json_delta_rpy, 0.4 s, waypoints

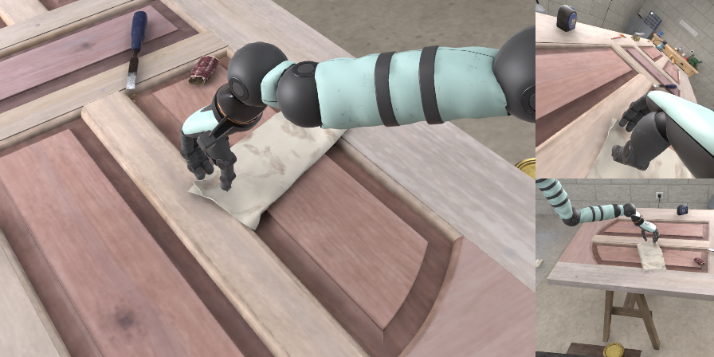R 435 288 841, -3 -1 -100, 98 21 -3, 32, tips 15 24 124, 23 70 125, 5 71 126, -13 71 122, -33 72 110. Base. Camera -337 616 1563, 66 -35 -66, -54 -84 -9

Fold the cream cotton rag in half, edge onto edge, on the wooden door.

{"arm": {"position": {"x": 6.1, "y": 6.8, "z": -20.7}, "rotation": {"roll": 0.1, "pitch": -0.3, "yaw": 0.1}, "grip": 0.34, "thumb": {"thumb_x": 0.0, "thumb_y": -0.8, "thumb_z": 0.1}, "index": {"index_x": -0.1, "index_y": 0.6, "index_z": -0.2}, "middle": {"middle_x": 0.0, "middle_y": 0.2, "middle_z": 0.1}, "ring": {"ring_x": -0.4, "ring_y": -0.1, "ring_z": 0.0}, "little": {"little_x": 0.4, "little_y": -0.1, "little_z": 0.0}}}
